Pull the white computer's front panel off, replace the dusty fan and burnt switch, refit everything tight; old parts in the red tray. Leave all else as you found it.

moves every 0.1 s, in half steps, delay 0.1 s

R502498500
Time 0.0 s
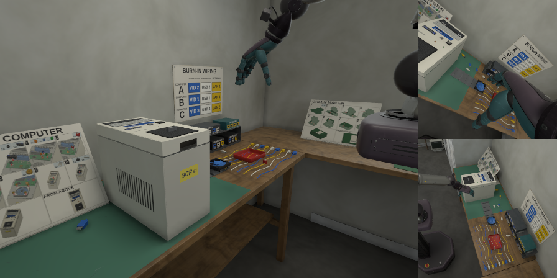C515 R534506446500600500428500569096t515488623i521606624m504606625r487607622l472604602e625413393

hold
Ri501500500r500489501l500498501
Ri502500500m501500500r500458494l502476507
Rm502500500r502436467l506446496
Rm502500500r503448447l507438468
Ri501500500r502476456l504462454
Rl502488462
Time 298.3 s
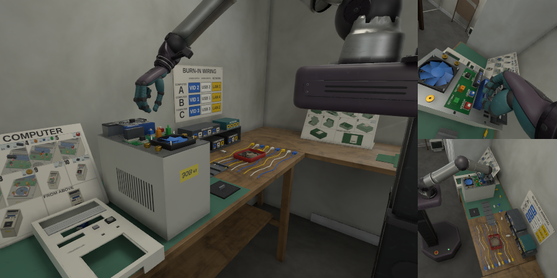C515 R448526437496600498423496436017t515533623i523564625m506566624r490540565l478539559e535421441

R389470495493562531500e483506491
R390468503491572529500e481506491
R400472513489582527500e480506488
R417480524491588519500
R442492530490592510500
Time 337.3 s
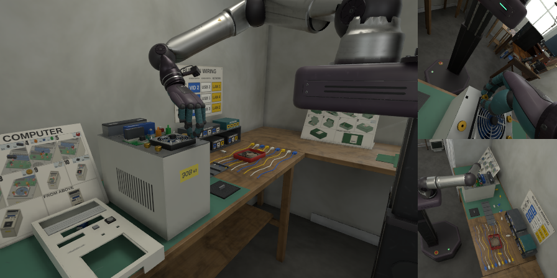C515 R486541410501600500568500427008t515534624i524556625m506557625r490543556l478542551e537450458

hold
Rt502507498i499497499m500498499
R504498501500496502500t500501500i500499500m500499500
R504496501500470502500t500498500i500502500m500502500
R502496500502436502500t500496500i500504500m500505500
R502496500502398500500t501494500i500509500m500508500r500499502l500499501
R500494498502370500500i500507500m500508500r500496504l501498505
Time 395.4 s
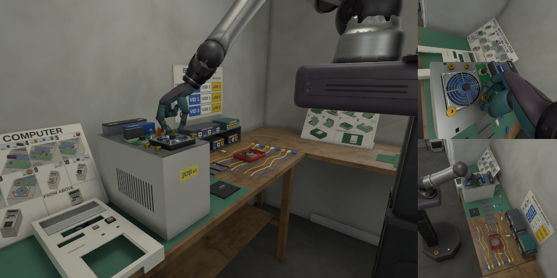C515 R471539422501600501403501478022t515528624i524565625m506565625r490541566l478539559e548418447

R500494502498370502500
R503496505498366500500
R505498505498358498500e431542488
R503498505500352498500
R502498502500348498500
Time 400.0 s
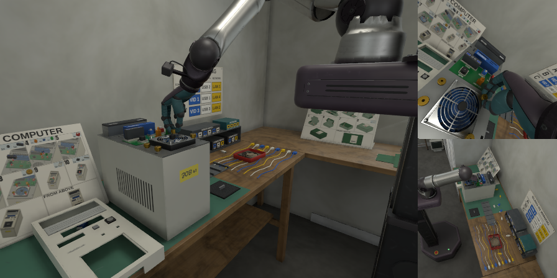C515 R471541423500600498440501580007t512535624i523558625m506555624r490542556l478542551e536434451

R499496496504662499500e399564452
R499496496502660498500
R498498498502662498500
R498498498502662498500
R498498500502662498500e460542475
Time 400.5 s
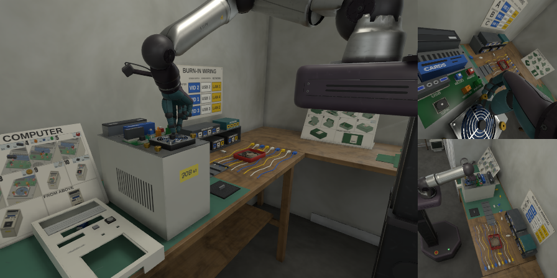C515 R471541422499600499543501590007t513535624i523559625m506556624r490543556l478542551e520446444

R498496502500662500500t509515495i499493497
R500496502500662500500
R501496504500662500500
R501498504500662500500
R503498505500660500500e551536560
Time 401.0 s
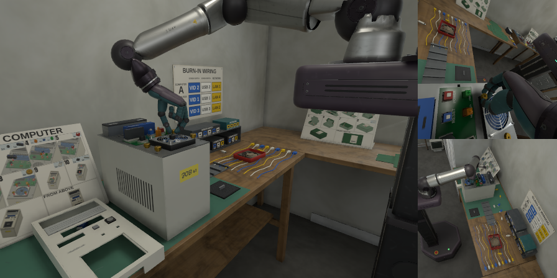C515 R470541422499600500600501503007t516536624i524560625m506555624r490543556l478542551e519453445

R505496505500648500500
R505496505498628500500
R506496503498592500500
hold
hold
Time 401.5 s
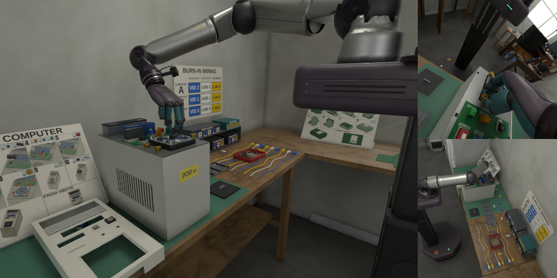C515 R470541423500600501567501426008t514535624i524559625m506556624r490543556l478542551e530456455

hold
hold
hold
R508498501500516500500
R508498501500532500500
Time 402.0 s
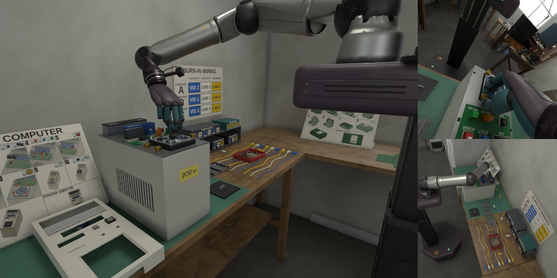C515 R470541423500600500562500422008t514535624i524559625m506556624r490543556l478542551e531456456

R508498501500546500500
R508498499500552500500
R508498499500554500500
R508498499500554500500e549510531
R506498499500554500500e551516531
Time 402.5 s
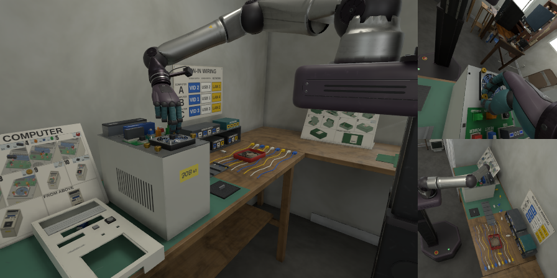C515 R470541423500600501536500407008t518535624i523558625m506557625r490543556l478542551e538455461

R504498499500554500500
R504498499500554502500
R505498497500554502500e547494520
R505498497500554502500t503515495i499495498m499495498e553506523
R505498497498550502500
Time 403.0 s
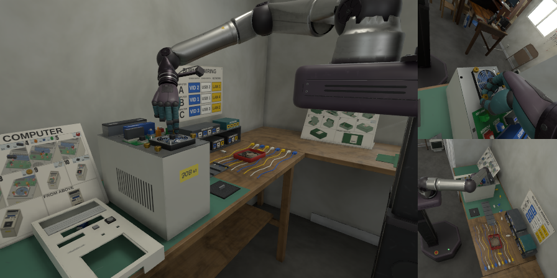C515 R470541423500600501500501400008t517535624i523558625m507558625r490543556l478542551e548455465

R505498497498538502500e538512517
hold
hold
hold
hold
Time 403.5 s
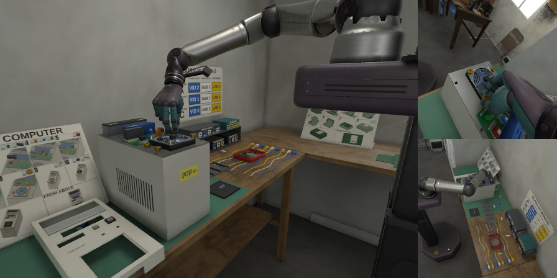C515 R471541423500600500480500402008t517535624i524557624m506559625r490543556l478542551e553457468

Rt500514495i499497499
R500498498t499510497m500495498
Rt499503499i500499500m500498499
Rt500499500i500501500m500501500
Rt500497500i500503500m500503500
R500496498t500496500i500505500m500506500
R500482498t497492500i500509501m500508500r500499502l500498504
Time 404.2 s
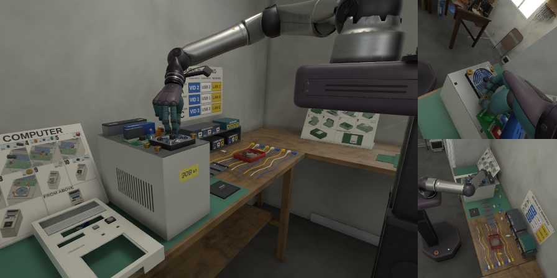C515 R471541423500600500480500402013t520533624i523560624m506561625r490543556l478542551e553457468

R502466498500496500500t496492500i500507501m500505500r500498506l500499503
R501464496500474500500t496495500i500504501r500499505l501498506
R499472494500446500500t498499500r500499503
R492482486502408500500t499501500m501500500r500500502l500500503
R488490478502380498500t499501500r500500502l500500502
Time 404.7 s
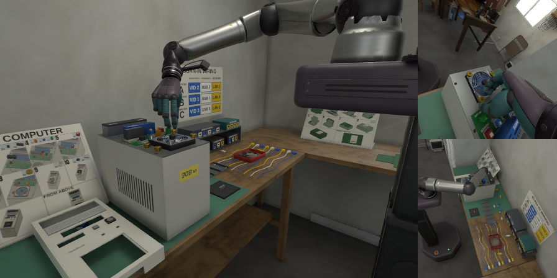C515 R470535422499600500503500400025t516526624i523567625m506567625r490541562l479539557e548456466

R483494469500360498500r500500502l500500502
R480496464500350498500r500500502
R477496457500348498500r500500502
R475496455500346498500
R474496451502346498500r500499501e388472383
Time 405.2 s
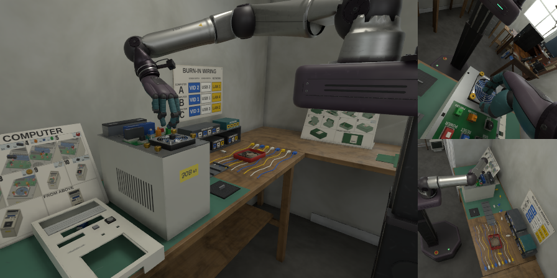C515 R466535415499600500585501447025t515527624i523567625m507566625r490541565l479539559e523460450

R472498450502346498500r500499501e401436369
R472496450502346498500e421424373
R472496452502346498500e444434393
R475496455502346498500e465448421
R477496459502346498500
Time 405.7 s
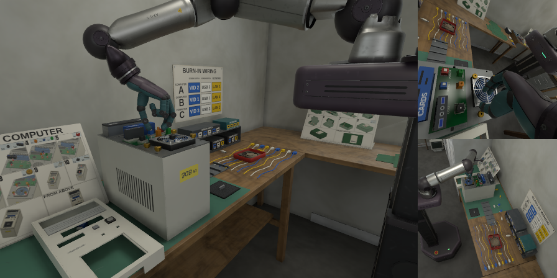C515 R460535406499600500589501546025t515527624i523567625m507566625r490540566l479539559e508448429

R480496464500346498500
R483498469500346500500
R488498476500348500500
R493500483502348500500
R498502489502348500500
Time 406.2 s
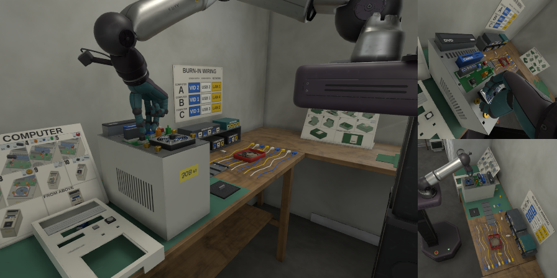C515 R456535400500600500505500600025t515527624i523567625m507566625r490540566l479539559e511438426

R503504492502350500500e565452556
R505508495500366500500e566466562
R507510497500392500500
R507510497500428500500
hold
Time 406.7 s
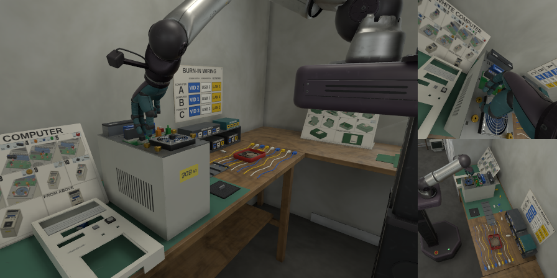C515 R456537399500600501428500570025t515527624i523567625m507566625r490540566l479539559e522431436

R504502499
hold
hold
hold
hold
hold
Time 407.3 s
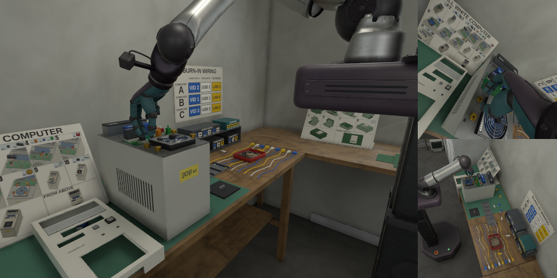C515 R456537399500600501424500565025t515527624i523567625m507566625r490540566l479539559e523430437

R504498503
hold
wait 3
R502514500
R502530502
R502542502
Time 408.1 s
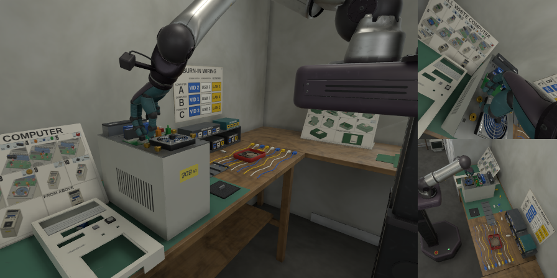C515 R456539399500600501424500565025t515527624i523567625m507566625r490540566l479539559e522432437

R502542502
R504530501
R504518501
R504506499
hold
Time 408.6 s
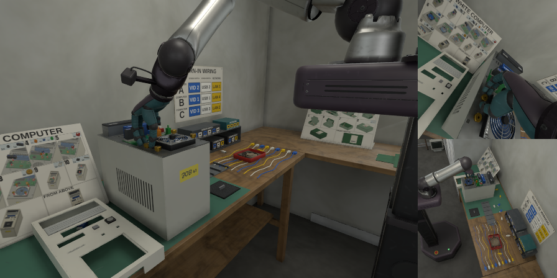C515 R456545400500600501424500565025t515527624i523567625m507566625r490540566l479539559e520435437

hold
Rt500505500i500495500m500495500
hold
Rt500505500i500495500m500495500
Rt500505500i500494500m500495500
Rt500504500i500495500m500495500
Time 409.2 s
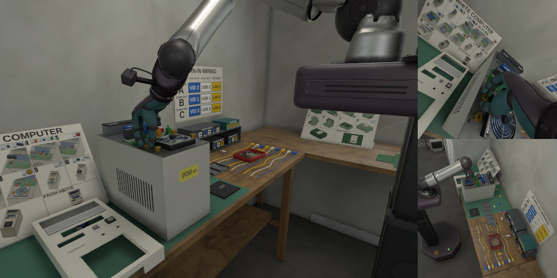C515 R456545399500600501424500565015t515532624i523561626m507561625r490540566l479539559e520435437

Rt500504500i500494500m500495500
Rt500502499i500498499m500499499
Rt500507497i499496498m499498498r500501499
Rt501513495i499495497m499496497r500500497l500500497
R502496500t502515495i499493497m499494497l501500497
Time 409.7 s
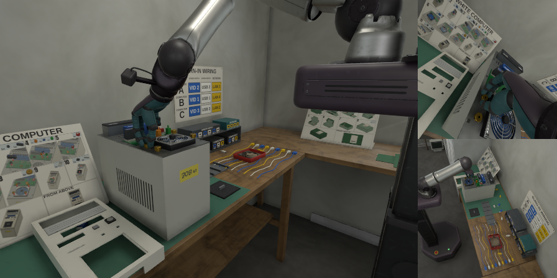C515 R456545400500600501424500565010t515534624i524558625m506558625r490540565l479539559e520435437

R502484500r500500497
R502470500r500500497l501501498
R504454501i498493498r500500497l500500498e519474505
R504448501500496500500r500500497l500500498
R504456503500474500500r500500497l500500498
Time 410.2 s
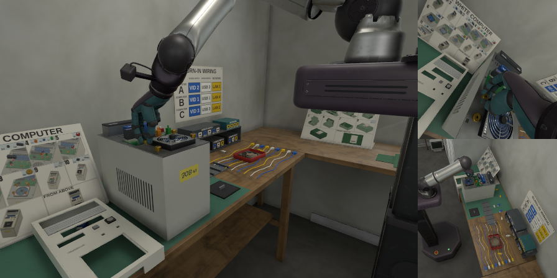C515 R456540399500600501424500565007t515536623i524558625m506557624r490540561l479540555e522432437

R504470503498446500500
R503482507498410500500t501512496i498492497r500501498l500501498
R505488509498386500500e579474548
R505490509500396502500e566478538
R507494507500422502500r499501499l500501499e545482522
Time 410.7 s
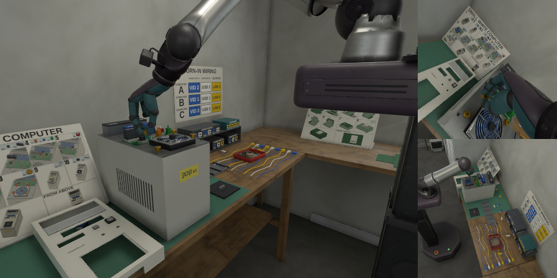C515 R456536400501600500403501523007t515535624i524558625m506557624r491541558l479541552e534426444

R503496505500446502500e525484506
R504498503500460500500
R504498503500464500500r500501499
R504498503500466500500
R504498503498466500500
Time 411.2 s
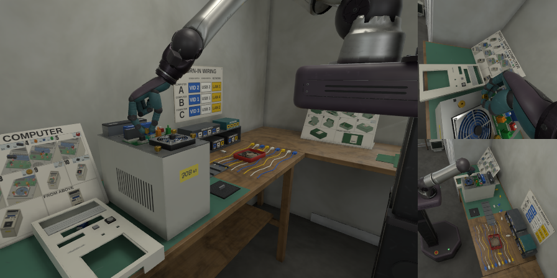C515 R456535401500600501401501487007t515535624i524558625m506557624r490542556l478542551e537422443

R504502503498468500500e476450431
R501500504500466502500
R499494506499454504500e446434357
R498490510499434504500
R502490511500418500500
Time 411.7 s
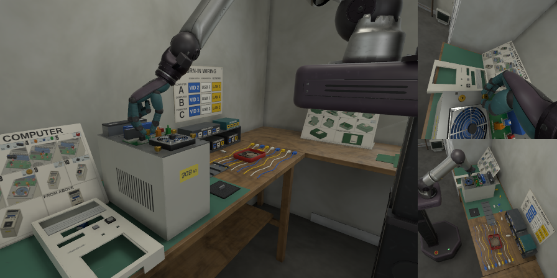C515 R456536402499600500408499462007t515535624i524558625m506557624r490542556l478542551e529411423

R508494514500398498500
R511500516501378496500e450542485
R511500516501362496500t501512496i498491497m501496499r500501499e441560498
R511502518501352496500e435574499
R509500516500348498500e432582496
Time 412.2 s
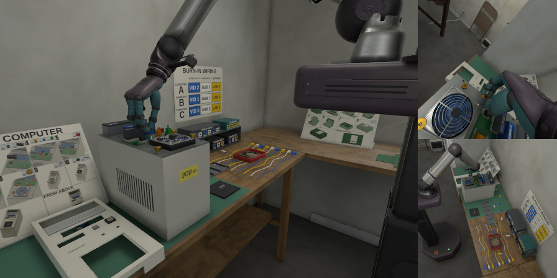C515 R456535404499600500460500408008t515535624i524558625m506558625r490543556l478542551e520418418

R507500516500348498500e431584486
R506500513500348498500
R505500509500348498500
R503502505500346498500
R502504502500346498500
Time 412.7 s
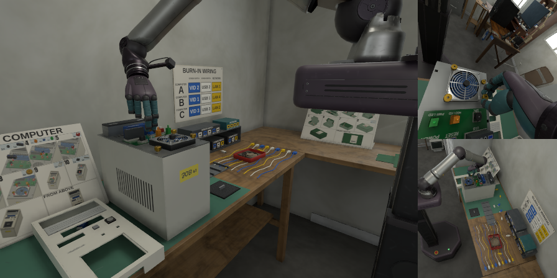C515 R457535407499600500558501419008t515535624i524558625m507558625r490543556l478542551e507432414

R502508498500360498500
R503512496500380498500e480534486
R503512496500414498500e493532519
R502508498500450500500e500524533
R500502500
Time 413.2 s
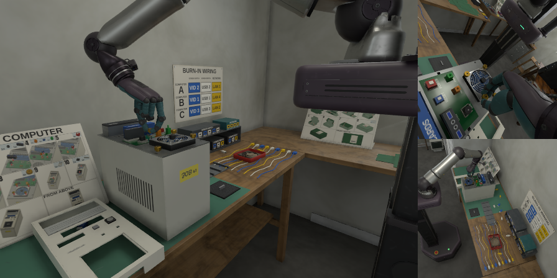C515 R457537407500600500599500488008t515535624i524558625m507558625r490543556l478542551e503439411

hold
hold
hold
hold
hold
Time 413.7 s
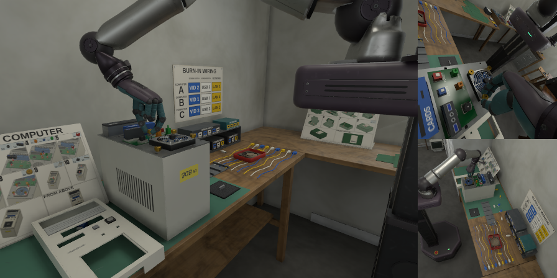C515 R457537407500600501600500494008t515535624i524558625m507558625r490543556l478542551e504439412

R504502501498500500500
R504504501t502511497m499494498
hold
R502504500
R502504500
R502508500
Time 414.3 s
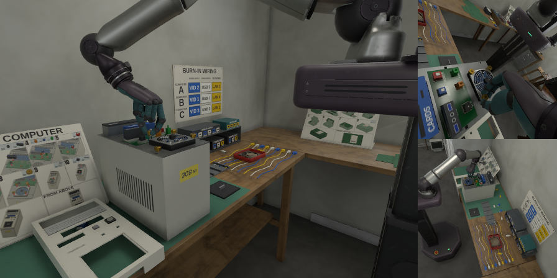C515 R457538407500600500600500494008t515535624i523557625m506557625r490543556l478542551e503440412

R504508501
R504508501
R504508499
Rt502513496m500496498
hold
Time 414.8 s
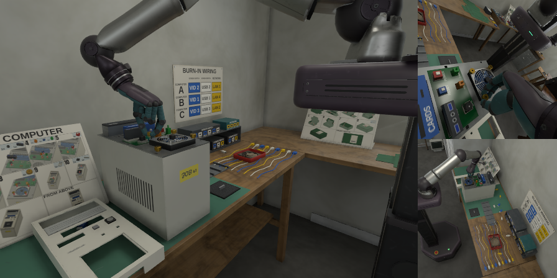C515 R457539407500600500600500494007t515534624i523557625m506556624r490543556l478542551e503441412

hold
R502500500
R504494501
R504488501
R504484499
hold
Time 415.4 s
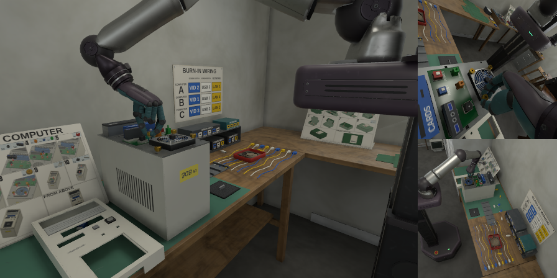C515 R457538407500600500600500494008t515534624i523557625m506557625r490543556l478542551e503440412

hold
R504494501
hold
hold
hold
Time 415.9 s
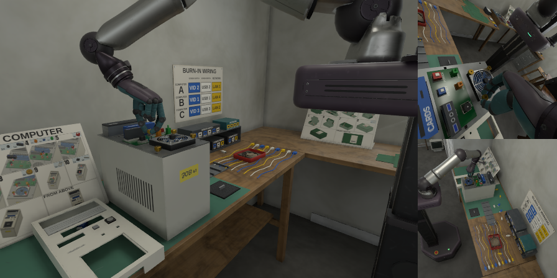C515 R457537407500600500600500494008t515534624i523557625m506557625r490543556l478542551e504439412

R504502501
R504504501
R504506501
R504504501
R504506501
R504508501
